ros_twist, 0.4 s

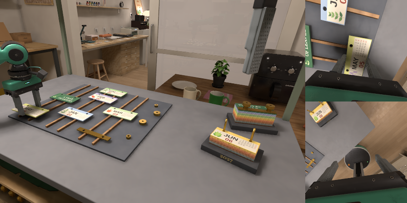R 497 -59 334, 0 0 -100, 0 -100 0, 110. L 204 641 41, 0 -1 -100, -81 -59 0, 57. Base. Camera 269 -131 387, 48 76 -43, 86 -51 4

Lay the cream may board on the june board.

right_twist: {linear: {x: 0.000, y: 0.000, z: 0.000}, angular: {x: 0.00, y: 0.00, z: 0.00}}
right_gripper: {position: 0.110}
left_twist: {linear: {x: 0.121, y: -0.120, z: 0.148}, angular: {x: 0.02, y: 0.00, z: -0.06}}
left_gripper: {position: 0.046}
cmd_vel: {linear: {x: 0.000, y: 0.000}, angular: {z: 0.000}}
